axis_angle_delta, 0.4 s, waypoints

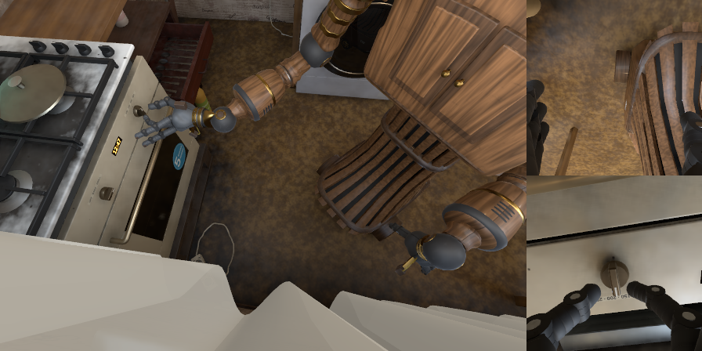R 580 -541 702, 71 -71 0, 71 70 7, 25, tips 0 -22 145, 23 100 131, 0 20 147, -23 102 129. L 171 237 519, -25 0 -97, 0 -100 0, 126, tips 0 76 145, 23 -74 147, 0 -74 147, -23 -74 147. Camera 539 65 1333, -17 -33 -93, -81 59 -6

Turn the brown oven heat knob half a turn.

right position: 1.1 -1.0 0.1; rotation: 0.92 -0.14 0.37 0.1; gripper: 1.3; thumb: 0.0 0.6 0.0; index: 0.0 0.3 -0.3; middle: 0.0 -0.7 0.0; ring: 0.0 0.0 0.0
left position: 0.0 0.0 0.0
